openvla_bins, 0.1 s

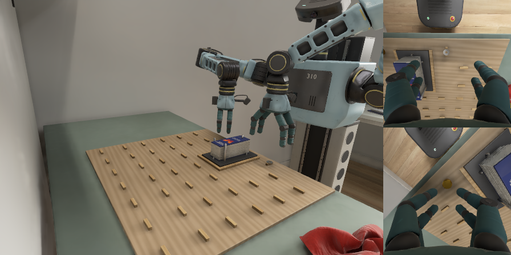R 129 1 921, -3 95 31, -16 30 -94, 34, tips 19 -25 131, 19 25 131, -19 25 131, -19 -26 131. L 247 25 726, -3 95 31, 54 27 -80, 100, tips 19 58 131, 19 -58 132, -19 -58 131, -19 58 131. Base. Camera 357, 3 -95 -31

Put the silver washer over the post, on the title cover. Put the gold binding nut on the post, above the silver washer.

128 129 128 128 128 128 78 128 128 128 128 128 128 128 128 128 128 128 128 128 130 129 128 128 128 187 128 125 128 128 131 128 128 131 128 128 125 128 128 128 128
